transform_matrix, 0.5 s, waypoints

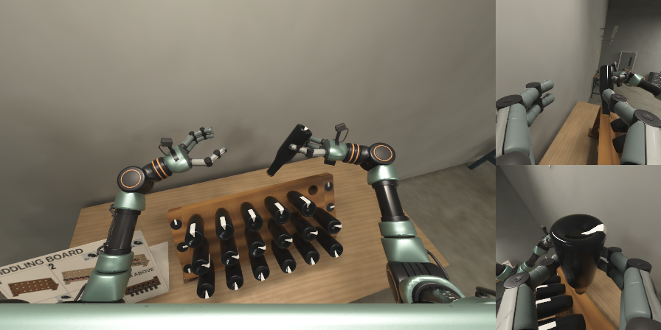R 540 -144 449, 25 97 -1, 88 -24 -41, 46, tips 0 -31 145, 12 32 147, -12 33 147. L 528 100 468, 52 -85 11, -85 -52 5, 73, tips 0 46 145, 12 -44 147, -12 -45 146. Base. Head 0 52. Camera 130 0 862, 62 0 -78, 0 -100 0
right matrix: 0.404 0.879 0.253 0.540 -0.095 -0.235 0.967 -0.144 0.910 -0.415 -0.011 0.449; gripper: 0.046; thumb: 0.000 -0.031 0.145; index: 0.012 0.032 0.147; middle: -0.012 0.033 0.147
left matrix: -0.016 -0.852 0.523 0.528 0.116 -0.521 -0.845 0.100 0.993 0.047 0.107 0.468; gripper: 0.073; thumb: 0.000 0.046 0.145; index: 0.012 -0.044 0.147; middle: -0.012 -0.045 0.146
base: 0.000 0.000 0.000
head: 0.000 0.900

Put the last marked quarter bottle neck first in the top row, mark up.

right matrix: -0.211 0.973 0.091 0.474 0.156 -0.059 0.986 -0.203 0.965 0.222 -0.140 0.427; gripper: 0.032; thumb: 0.000 0.002 0.132; index: 0.012 0.005 0.138; middle: -0.012 0.004 0.138
left matrix: 0.447 -0.743 0.499 0.537 0.383 -0.345 -0.857 0.100 0.808 0.574 0.131 0.470; thumb: 0.000 0.045 0.145; index: 0.012 -0.045 0.147
head: -0.002 0.900
